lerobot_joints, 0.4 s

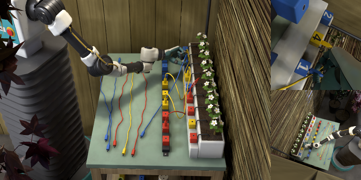R joints 8 32 56 -68 -33 31, 463 -638 117, 1 -97 -26, 100 0 2, 0, tips 15 36 106, 18 57 110, 6 46 62, -10 44 56, -23 42 51. Torso joints 439. Base. Camera -976 -1198 1242, 65 40 -65, 50 -86 -4
{"j1.pos": 7.9, "j2.pos": 31.7, "j3.pos": 56.1, "j4.pos": -67.6, "j5.pos": -33.5, "j6.pos": 31.2, "grip.pos": 0, "thumb_x.pos": 15.0, "thumb_y.pos": 36.0, "thumb_z.pos": 106.3, "index_x.pos": 18.1, "index_y.pos": 57.1, "index_z.pos": 110.1, "middle_x.pos": 6.1, "middle_y.pos": 45.7, "middle_z.pos": 62.2, "ring_x.pos": -10.5, "ring_y.pos": 43.5, "ring_z.pos": 56.0, "little_x.pos": -22.6, "little_y.pos": 42.2, "little_z.pos": 50.9, "t1.pos": 438.8, "forward.pos": 0.0, "left.pos": 0.0, "turn_left.pos": 0.0}

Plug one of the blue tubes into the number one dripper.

{"j1.pos": 7.9, "j2.pos": 31.5, "j3.pos": 53.6, "j4.pos": -71.0, "j5.pos": -32.4, "j6.pos": 36.2, "grip.pos": 0, "thumb_x.pos": 20.5, "thumb_y.pos": 59.3, "thumb_z.pos": 89.7, "index_x.pos": 23.6, "index_y.pos": 32.7, "index_z.pos": 89.9, "middle_x.pos": 6.1, "middle_y.pos": 45.7, "middle_z.pos": 62.3, "ring_x.pos": -10.1, "ring_y.pos": 43.1, "ring_z.pos": 55.2, "little_x.pos": -22.2, "little_y.pos": 42.2, "little_z.pos": 50.9, "t1.pos": 438.4, "forward.pos": 0.0, "left.pos": 0.0, "turn_left.pos": 0.0}
